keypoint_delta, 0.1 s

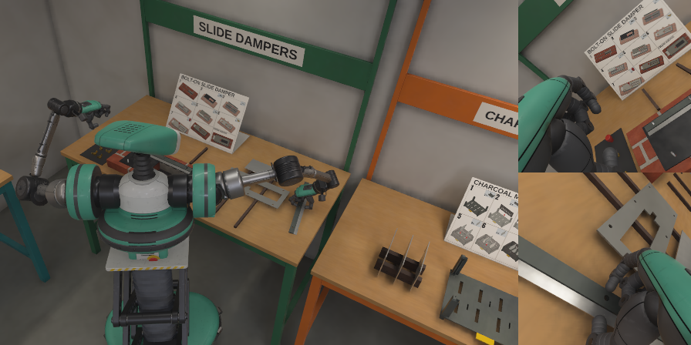R 296 1389 1370, 0 100 0, -96 0 28, 19, tips 17 22 108, 18 68 108, 6 45 63, -10 43 56, -22 42 51. L -579 1081 1509, 20 94 28, -52 34 -78, 28, tips 16 -17 107, 16 -77 108, 6 -43 74, -10 -40 66, -22 -39 59. Base. Camera 1397, 5 66 75, 100 -8 0

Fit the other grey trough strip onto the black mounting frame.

R499492500486500504515500495t500507497i501490496m500500500r500500500l500500500 L499500500498502496503499503t500500500i500500500m500499499r500500500l500500500 B500500500
